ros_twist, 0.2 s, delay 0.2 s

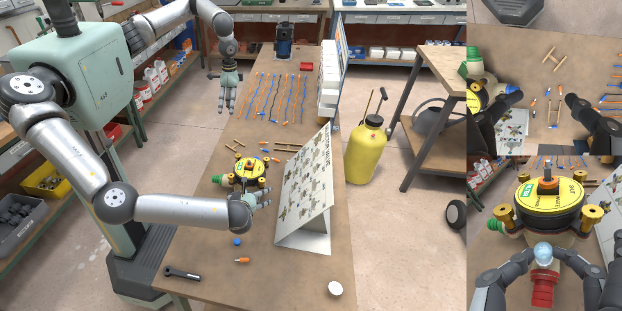R 581 -53 111, -12 85 -51, 99 14 0, 20, tips 0 -21 144, 23 93 137, 0 17 146, -23 94 136. L 455 303 283, 0 0 -100, -1 100 0, 57, tips 0 38 145, 23 -103 129, 0 -36 147, -23 -103 129. Base. Camera 726 -681 857, -21 73 -65, 97 23 -5

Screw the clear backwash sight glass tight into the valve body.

right_twist: {linear: {x: -0.008, y: 0.001, z: 0.001}, angular: {x: 0.00, y: 0.00, z: -1.01}}
right_gripper: {position: 0.004}
right_thumb: {thumb_x: 0.000, thumb_y: 0.000, thumb_z: 0.000}
right_index: {index_x: 0.000, index_y: -0.016, index_z: 0.011}
right_middle: {middle_x: 0.000, middle_y: -0.006, middle_z: -0.005}
right_ring: {ring_x: 0.000, ring_y: -0.018, ring_z: 0.013}
left_twist: {linear: {x: -0.001, y: -0.003, z: 0.001}, angular: {x: 0.00, y: 0.00, z: 0.00}}
left_gripper: {position: 0.057}
left_thumb: {thumb_x: 0.000, thumb_y: 0.000, thumb_z: 0.000}
left_index: {index_x: 0.000, index_y: 0.000, index_z: 0.000}
left_middle: {middle_x: 0.000, middle_y: 0.000, middle_z: 0.000}
left_ring: {ring_x: 0.000, ring_y: 0.000, ring_z: 0.000}
cmd_vel: {linear: {x: 0.000, y: 0.000}, angular: {z: 0.00}}
